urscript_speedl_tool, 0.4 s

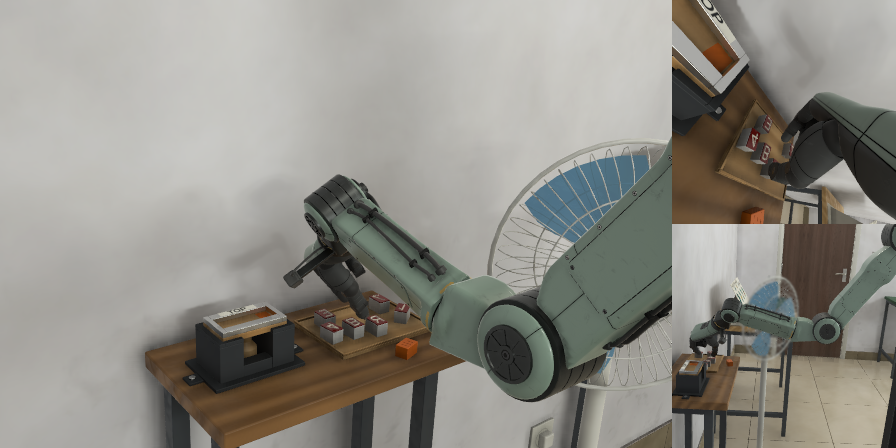R 42 497 1093, 44 86 25, -45 -3 89, 25, tips 19 26 148, 20 86 150, 8 53 89, -13 48 80. Camera 563, 1 32 95, 100 -3 0

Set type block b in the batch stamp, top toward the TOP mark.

speedl(in_tool([0.005, 0.001, 0.012, 0.01, 0.00, 0.02]), a=5)
rq_move(200)
set_thumb([0.000, 0.000, 0.000])
set_index([0.000, 0.000, 0.000])
set_middle([0.000, 0.000, 0.000])
set_ring([0.000, 0.000, 0.000])
